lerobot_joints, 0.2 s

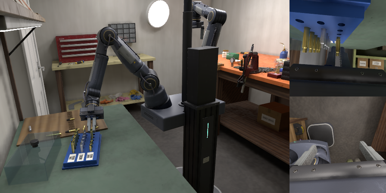R joints 50 -12 38 80 -12 106 -17, 302 -346 408, 0 0 -100, 0 -100 0, 110. L joints 64 22 -26 118 -90 48 -26, -94 606 74, -80 32 -51, -37 -93 0, 10. Torso joints 528. Base. Camera -1065 839 547, 84 -45 -31, -48 -87 -4
{"right_j1.pos": 50.5, "right_j2.pos": -12.5, "right_j3.pos": 38.0, "right_j4.pos": 79.5, "right_j5.pos": -12.3, "right_j6.pos": 105.5, "right_j7.pos": -16.6, "right_grip.pos": 100, "left_j1.pos": 63.7, "left_j2.pos": 21.8, "left_j3.pos": -26.3, "left_j4.pos": 118.0, "left_j5.pos": -89.8, "left_j6.pos": 47.9, "left_j7.pos": -25.6, "left_grip.pos": 9, "t1.pos": 527.6, "forward.pos": 0.0, "left.pos": 0.0, "turn_left.pos": 0.0}

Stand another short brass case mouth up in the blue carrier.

{"right_j1.pos": 50.5, "right_j2.pos": -12.5, "right_j3.pos": 38.0, "right_j4.pos": 79.6, "right_j5.pos": -12.3, "right_j6.pos": 105.5, "right_j7.pos": -16.6, "right_grip.pos": 100, "left_j1.pos": 63.8, "left_j2.pos": 23.3, "left_j3.pos": -26.4, "left_j4.pos": 117.9, "left_j5.pos": -90.5, "left_j6.pos": 47.8, "left_j7.pos": -23.8, "left_grip.pos": 0, "t1.pos": 527.6, "forward.pos": 0.0, "left.pos": 0.0, "turn_left.pos": 0.0}
